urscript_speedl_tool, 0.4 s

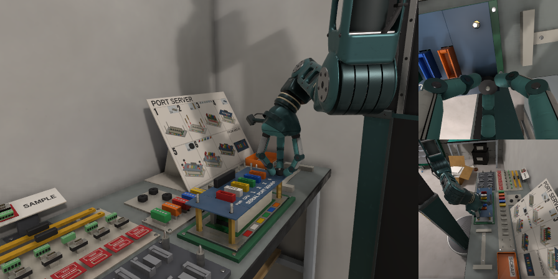R 173 230 654, 0 100 0, 96 0 26, 22, tips 0 -20 151, 16 9 151, -16 9 151. Base. Camera 320, -1 22 98, 100 3 0

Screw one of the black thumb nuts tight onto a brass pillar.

speedl(in_tool([0.000, 0.000, 0.000, 0.00, 0.00, 1.97]), a=5)
rq_move(244)
set_thumb([0.000, 0.003, -0.001])
set_index([-0.004, -0.002, -0.002])
set_middle([0.005, -0.003, -0.002])
set_base([0.000, 0.000, 0.000])
